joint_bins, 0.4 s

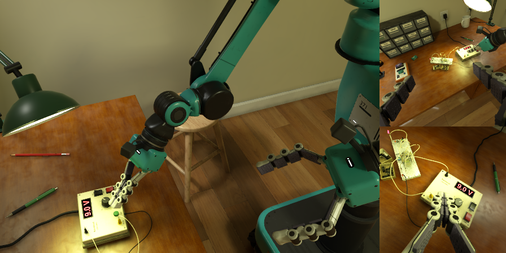R joints -7 71 144 11 49 163, 816 -50 78, 63 22 -74, 34 -94 0, 0. L joints 16 27 159 46 46 126, 605 209 303, 81 -30 -50, -32 -95 4, 116. Torso joints 226. Camera 842 470 753, -28 -69 -66, -93 36 1

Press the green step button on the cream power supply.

128 138 130 128 128 128 0 128 128 128 128 128 128 255 128
